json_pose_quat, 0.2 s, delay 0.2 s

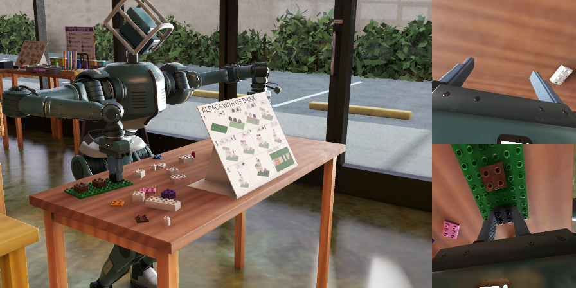R 330 -345 28, 0 0 -100, -100 7 0, 30. L 380 382 116, 0 0 -100, 0 -100 0, 110. Base. Camera 1520 -1263 503, -62 74 -24, 77 64 1
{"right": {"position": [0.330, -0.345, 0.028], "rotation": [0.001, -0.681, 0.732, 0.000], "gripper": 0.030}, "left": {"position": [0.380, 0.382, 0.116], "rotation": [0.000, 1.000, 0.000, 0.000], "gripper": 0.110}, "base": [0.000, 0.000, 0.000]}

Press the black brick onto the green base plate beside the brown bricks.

{"right": {"position": [0.330, -0.345, 0.018], "gripper": 0.000}}
